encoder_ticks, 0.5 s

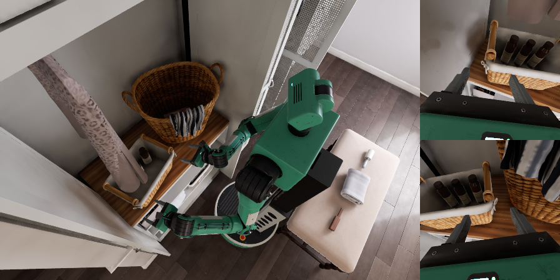R joints 32 -11 -79 106 -27 -98 -118, 442 217 563, 85 18 -49, 21 -98 0, 80. L joints -11 4 57 135 46 -78 153, 381 542 561, 85 16 -51, 18 -98 0, 80. Torso joints 945. Camera 61 574 1636, 27 -40 -87, -79 -61 3
2414,1927,1153,3249,1744,937,705,80,1920,2090,2692,3581,2568,1160,3790,80,945

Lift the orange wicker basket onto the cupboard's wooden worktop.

2412,1925,1150,3253,1742,931,704,80,1917,2089,2697,3584,2574,1157,3790,80,945
